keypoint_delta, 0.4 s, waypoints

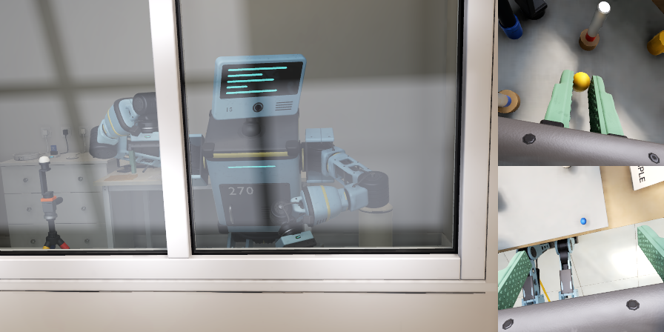R -321 292 1666, 0 100 0, -99 0 11, 110. L 151 588 1478, 34 75 -56, -84 -1 -54, 17. Base. Camera 643, -1 17 98, 100 4 0

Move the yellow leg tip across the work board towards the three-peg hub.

R499501500 L499524507514502509486501491 B500500500
